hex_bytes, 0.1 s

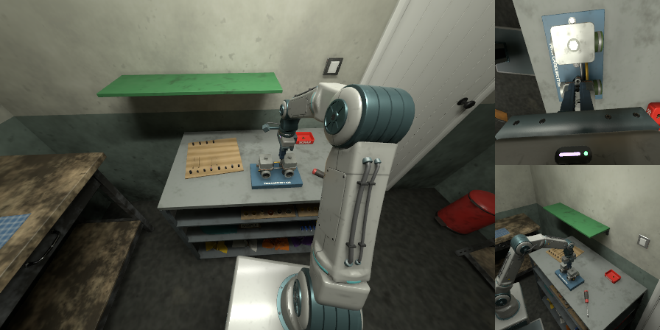R 157 515 559, -2 100 -1, -5 0 100, 7. Camera 671, 0 72 69, 100 0 0

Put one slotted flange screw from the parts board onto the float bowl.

7FF800800800800801FFC
